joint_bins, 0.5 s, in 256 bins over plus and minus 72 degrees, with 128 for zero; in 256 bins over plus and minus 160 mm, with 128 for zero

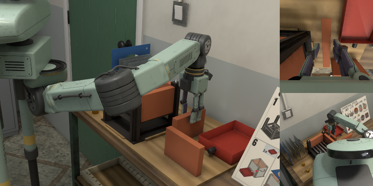R joints 51 109 -78 102 -69 97 17, 699 28 109, 0 0 -100, 61 -79 0, 42. Torso joints 605. Base. Camera 491 -961 600, 3 92 -39, 100 -2 4

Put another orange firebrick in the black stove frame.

128 126 126 130 126 126 129 89 128 128 128 128
